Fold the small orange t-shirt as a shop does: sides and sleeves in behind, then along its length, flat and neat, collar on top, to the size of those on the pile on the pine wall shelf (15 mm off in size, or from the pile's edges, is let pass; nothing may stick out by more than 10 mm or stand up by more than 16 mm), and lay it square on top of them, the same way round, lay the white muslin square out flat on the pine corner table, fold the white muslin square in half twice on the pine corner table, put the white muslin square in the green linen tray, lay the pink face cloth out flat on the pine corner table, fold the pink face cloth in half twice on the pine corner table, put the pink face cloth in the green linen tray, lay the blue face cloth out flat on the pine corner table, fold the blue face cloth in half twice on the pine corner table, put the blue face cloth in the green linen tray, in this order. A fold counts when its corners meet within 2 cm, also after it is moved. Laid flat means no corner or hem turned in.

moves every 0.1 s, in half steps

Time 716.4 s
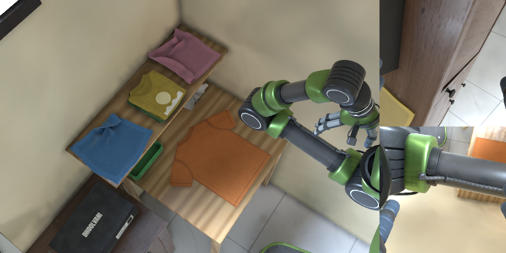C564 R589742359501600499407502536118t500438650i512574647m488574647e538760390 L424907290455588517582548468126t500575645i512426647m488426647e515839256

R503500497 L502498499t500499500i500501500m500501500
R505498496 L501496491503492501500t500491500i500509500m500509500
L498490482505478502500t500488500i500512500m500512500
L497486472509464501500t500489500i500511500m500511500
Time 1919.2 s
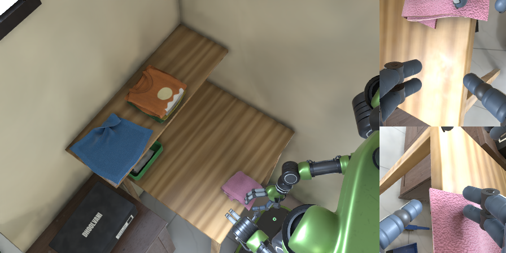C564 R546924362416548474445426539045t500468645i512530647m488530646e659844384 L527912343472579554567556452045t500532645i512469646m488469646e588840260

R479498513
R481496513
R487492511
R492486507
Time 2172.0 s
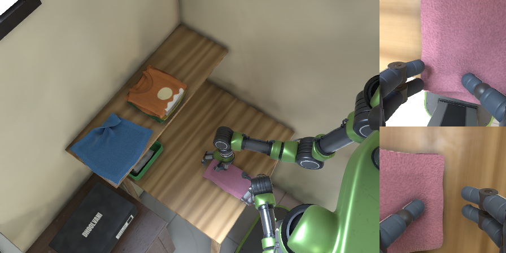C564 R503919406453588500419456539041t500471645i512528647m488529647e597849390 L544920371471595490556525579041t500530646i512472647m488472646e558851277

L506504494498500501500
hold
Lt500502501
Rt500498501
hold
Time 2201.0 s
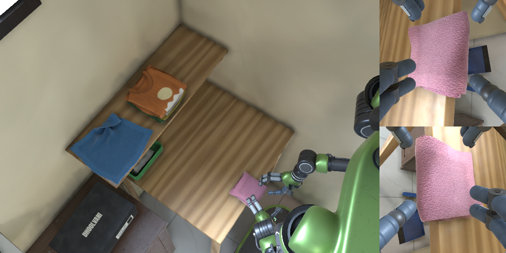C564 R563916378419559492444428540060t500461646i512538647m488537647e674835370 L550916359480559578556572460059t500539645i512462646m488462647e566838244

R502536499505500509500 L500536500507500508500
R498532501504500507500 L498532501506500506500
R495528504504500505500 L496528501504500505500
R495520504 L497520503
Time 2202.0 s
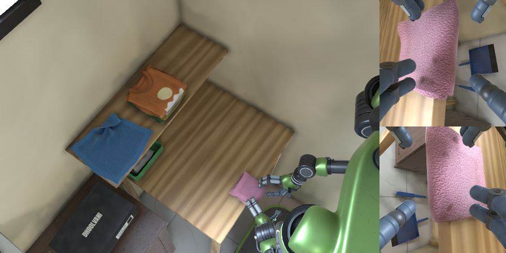C564 R562923378417555494447424537060t500461646i512538647m488537647e673836372 L550923360478555581553576463059t500539645i512462646m488462647e563839246

hold
R498500501
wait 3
R498504501501500504500 L498504501501500502500
R497508503 L495508504503500503500
R493510504504500505500 L494510506504500505500
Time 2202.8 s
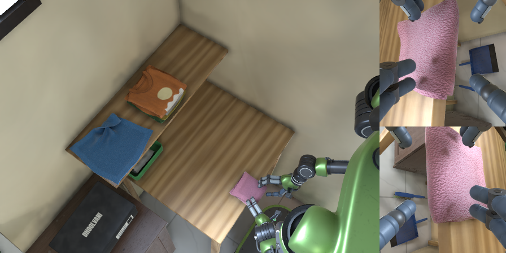C564 R562923378416554494448423537060t500461646i512538647m488537647e672836372 L550923360477554581552577463059t500539645i512462646m488462647e563839246

R492510507504500505500 L492510507504500507500
R486508509507500508500 L489508510505500509500
R482504515508500510500 L481504513506500511500
R476500517508500512500 L476500517508500512500
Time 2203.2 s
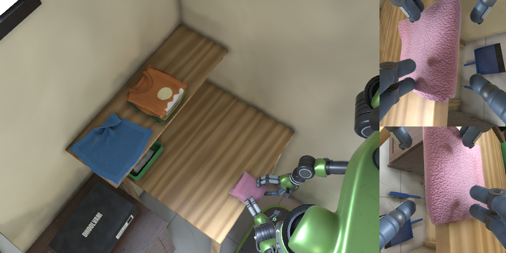C564 R560925380414551496451420534060t500461646i512538647m488537647e671837372 L548925361475551582549580465059t500539645i512462646m488462647e563840247

R477498518508500512500 L474496517508500512500
R482488515508500512500 L481488513508500512500
R486478509508502510500 L486478509508500510500
R493470504507500508500 L494470506507500508500
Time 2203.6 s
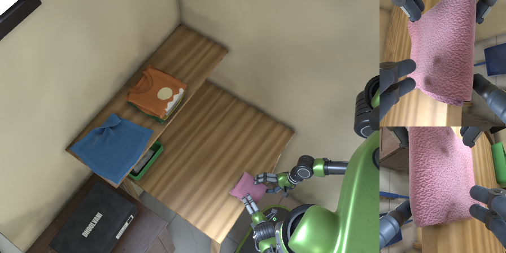C564 R557923382411545498456416531060t500461646i512538647m488537647e670838371 L544923364472546585544584469059t500539645i512462646m488462647e564840248

R495466504504500507500 L495466504506500506500
R497466503504500505500 L497466503504500505500
R497466503 L496466501
R496466501 L496468501
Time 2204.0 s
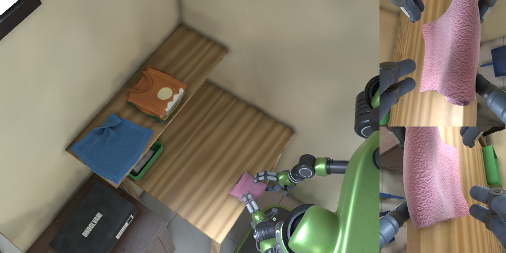C564 R556918383410543499459414529060t500461646i512538647m488537647e672836372 L544918364471543586541586471060t500539645i512462646m488462647e564839246

R496468501 L497468503
R498478501 L499478503
hold
L500494500
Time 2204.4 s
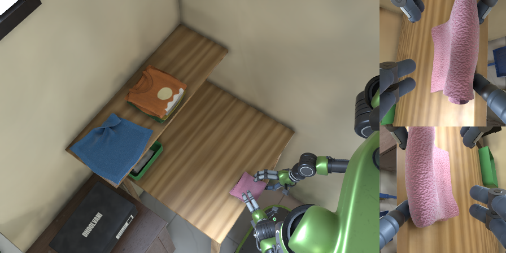C564 R556914383410543499459413529060t500461646i512538647m488537647e674835371 L543914364471542586541587471060t500539645i512462646m488462647e564838245

hold
hold
hold
R500502500t500504500i500496500m500496500 L500502500t500496500i500504500m500504500
R502504499t500505500i500495500m500495500 L502506499t500495500i500505500m500505500
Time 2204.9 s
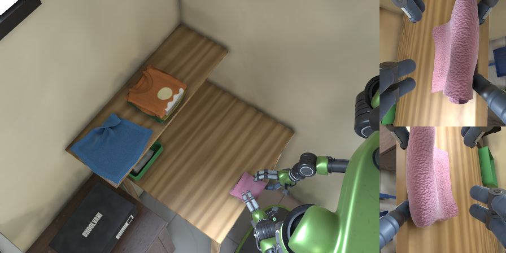C564 R556914383410543499459413529059t500461646i512538647m488537647e674835371 L543914364471542586541587471059t500539645i512463646m488462647e564838245

R502506499t500505500m500495500
R504506499t500505500i500495500m500495500 L503508497t500495500i500505500m500505500
R504506499t500506500i500495500m500495500 L503506497t500495500i500505500m500505500
R503506497t500506500i500495500m500495500 L503508497t500495500i500505500m500505500
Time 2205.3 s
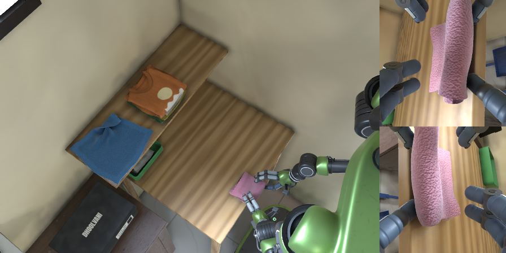C564 R556915383409542499459413529047t500467646i512532647m488531647e674835372 L544915364471542586541587471047t500533645i512468647m488468647e563838245

R503508497t500506500i500495500m500494500 L504506499t500495500i500505500m500505500
R503508497t500506500i500495500m500494500 L504508499t500495500i500505500m500505500
R504508499t500506500i500495500m500494500 L504508499t500495500i500505500m500505500
R504506499t500506500i500495500m500494500 L503508497t500495500i500505500m500505500
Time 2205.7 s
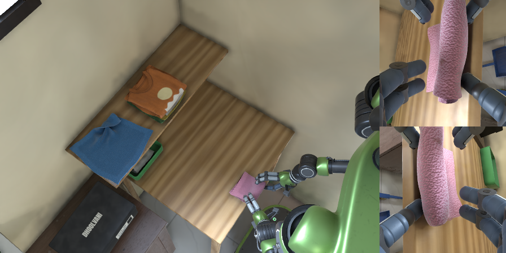C564 R557916382409543499459413529036t500474646i512527647m488526647e674835373 L544916364471542586541587471037t500528645i512473647m488473647e562838245

R504506499t500506500i500495500m500494500 L503506497t500495500i500505500m500505500
R503506497t500506500i500495500m500494500 L503506497t500495500i500505500m500505500
R503508497t500506500i500495500m500494500 L503506497t500495500i500505500m500505500
Rt500506500i500495500m500494500 L504506499t500495500i500505500m500505500
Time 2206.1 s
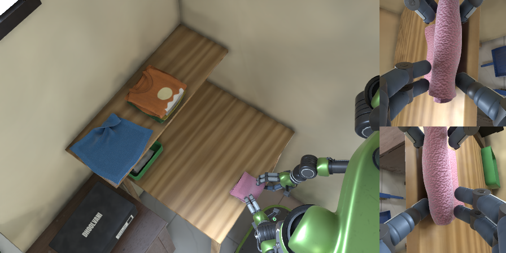C564 R558917382409543499459413529021t500481646i512521647m488518647e674835373 L545917363471542586541587471025t500521645i512480647m488479647e562838245

R504508499t500506500i500495500m500494500 L504508499t500495500i500505500m500505500
R504508499t500506500i500495500m500494500 L504508499t500495500i500505500m500505500
R503508497t500507499i500495500m500494499 L503508497t500495500i500505500m500505500
R503506497t500507499i500495500m500493499 L503506497t500495500i500505500m500505500
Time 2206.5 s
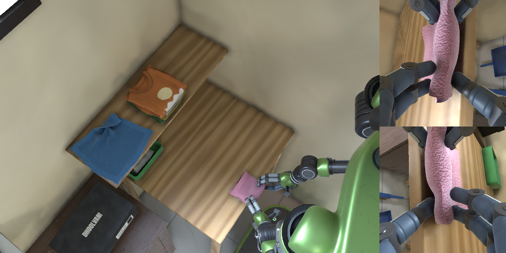C564 R558918381409542499459413529011t500486647i512516647m488513647e674835374 L546918363471542586541587471014t500516646i512485647m488484647e561839245

R503506497t500508499i500494500m500493499 L503506497t500495500i500505500m500505500
R504506499t500503499i500494499 L504506499t500494500i500506500m500506500
Ri500493499m500498499 Lt500494499i500506499m500506499
Ri500492499 Lt500497499i500507499m500507499
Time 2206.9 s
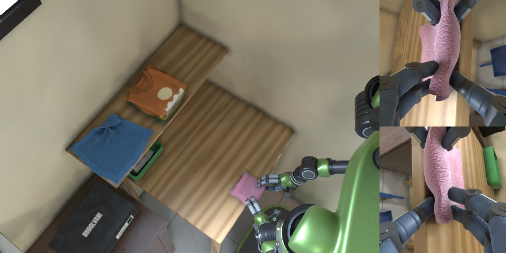C564 R558919381409542499459413529009t500487647i512514648m488512648e674835374 L546919363471542586541587471010t500514647i512488648m488487648e560839245

L500502500i500508499m500508499
Ri500492499
Ri500492499 Li500508499m500508499
Ri500494498 Li500509498m500509498
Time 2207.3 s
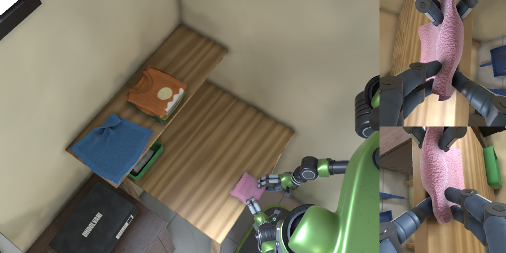C564 R559919381409542499459413529009t500485647i512510648m488513648e674835374 L546919363471542586541587471009t500517647i512491648m488490648e560839245

Rt500510496i500493497m500494498 Li500506498m500504498
Rt500515494i500490495m500490496 Lt500489496i500507496m500508496
Rt500518492i500487494m500487495 Lt500484494i500510495m500511495
Lt500481492i500513494m500514494
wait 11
R496492501 L498492501
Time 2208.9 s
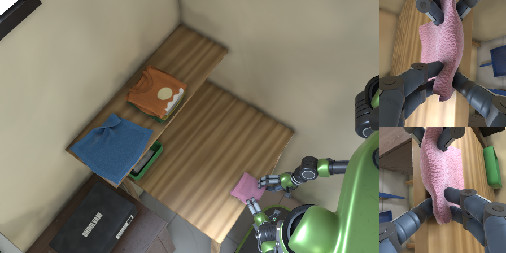C564 R559919381409542499459413529007t500486647i512509648m488511647e674835374 L546919363471542586541587471006t500515647i512493648m488492648e560839245

R495484504 L495484504
R493478504 L493476504
R494474506 L491474505
R492474507 L491472505
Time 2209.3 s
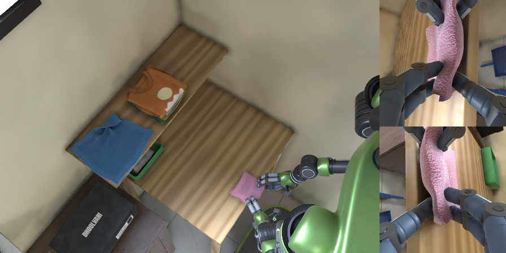C564 R558916382410543499459413529007t500486647i512509648m488511647e675835373 L545916363471542586541587471006t500515647i512493648m488492648e561838244

R492472507 L492472507
R488470508 L488470508
R486468509 L486468509
R483466512 L482466510
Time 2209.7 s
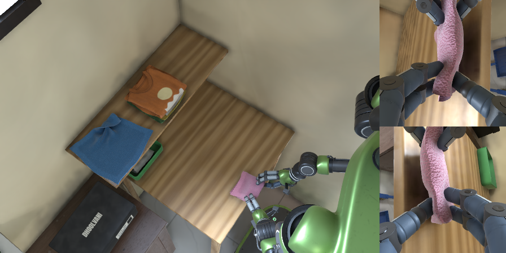C564 R556912383410543499459413529007t500486647i512509648m488511647e675835371 L544912364471543586541587471006t500515647i512493648m488492648e564838244

R481464513 L483464512
R480464515 L479464513
R480464515 L478464516
R476464517501500502500 L474466517501500502500
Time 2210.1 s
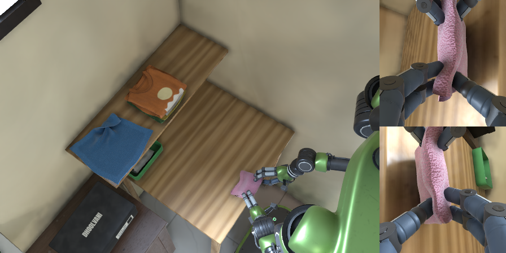C564 R553906385410543499459413529007t500486647i512509648m488511647e673835368 L540906367471542586541587471006t500515647i512493648m488492648e568838245

R472466518 L472466518
R468466519501500504500 L470466519501500504500
R467466520 L468466519
R467466520 L467466520503500503500
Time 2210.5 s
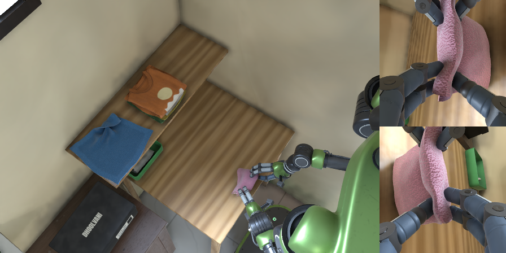C564 R548900388409541499460413528006t500487646i512509648m488511647e670837367 L536900369470541586539587472006t500515646i512493648m488492648e572839248

R467468520503500501500 L465466520
R463466521503500503500 L463466521503500503500
R461466522503500503500 L460466520
R455466524503500503500 L453466522501500504500
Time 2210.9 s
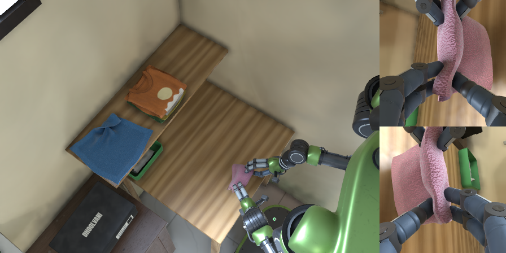C564 R542895391408540500462412527006t500487646i512509648m488511647e666839367 L530895373470540587538588473006t500515646i512493648m488492648e576841252

R449464524504500505500 L447464524502500506500
R441462526 L441464526504500505500
R435462526504500505500 L437462526504500505500
R433462527504500505500 L433462527504500505500
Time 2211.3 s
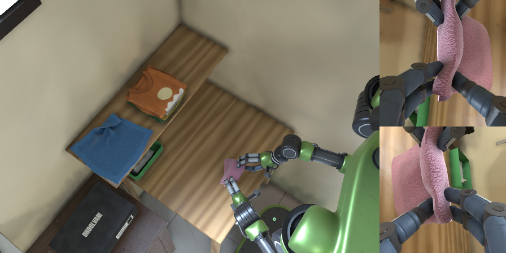C564 R533889395407538500464410526006t500487646i512509648m488511647e659843369 L521889377469538587536590474006t500515646i512493648m488492648e578843260

R433462527504500505500 L433462527504500505500
R433462527504500505500 L431462528504498505500
R433464527504500505500 L432464525504498505500
R431466526504500505500 L431466526504498505500
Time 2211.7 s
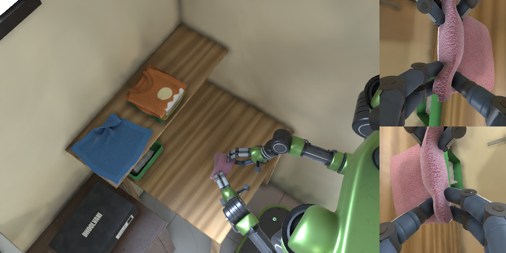C564 R522884400406535501466409524006t500487646i512509648m488511647e650847372 L510884381468535588534591476006t500515646i512493648m488492648e577847268

R431470526504500505500 L431470526502500506500
R429472526504500505500 L429472526502500506500
R429474528504500505500 L429474526502500506500
R427476529 L427476527504500505500
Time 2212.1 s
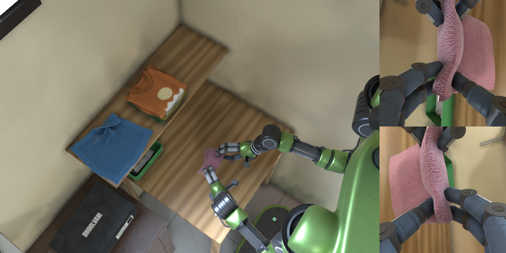C564 R511879404405533502469408522006t500487646i512510648m488511647e640850376 L499879385467533588531592477006t500515646i512493648m488492648e572850277

R429476528503500503500 L427476527504500505500
R429476528504500505500 L429476526
R429476526 L429476526502500506500
R429476526504500505500 L429476526502500506500
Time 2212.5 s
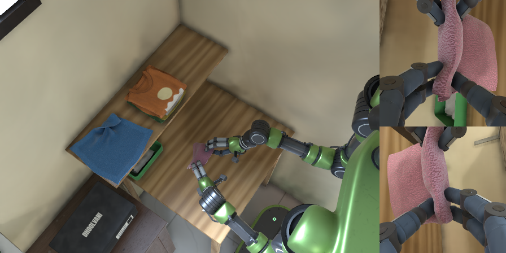C564 R499876408405531502471407521006t500487646i512510648m488511647e629852380 L487876390466531589529593479005t500515646i512493648m488492648e566852286

R432476525 L432478525
R451482519503500503500 L451482519503500503500
hold
L491494503
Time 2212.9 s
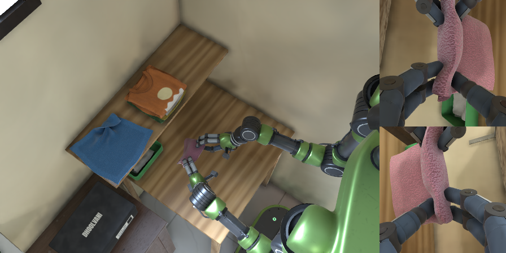C564 R492874411404529503472406520006t500487646i512510648m488511647e621852383 L479874393466529589528594480005t500515646i512493648m488492648e559852291

hold
hold
hold
hold
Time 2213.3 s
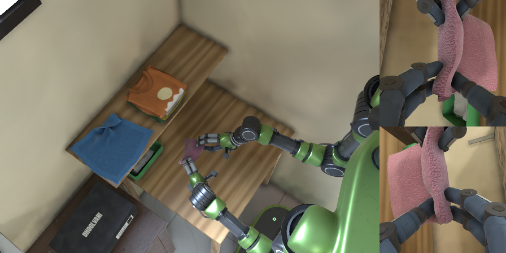C564 R492873411404529503472406519006t500487646i512510648m488511647e620852384 L479873393466529589528594480005t500515646i512493648m488492648e559852292

hold
hold
hold
hold
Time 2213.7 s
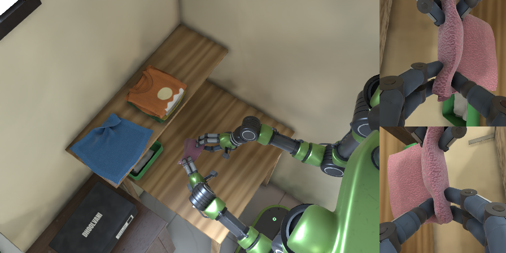C564 R492874411404529503472406520006t500487646i512510648m488511647e620852384 L479873393466529589528594480005t500515646i512493648m488492648e559852292

B500505500
B499517500
B498533500
B497544501
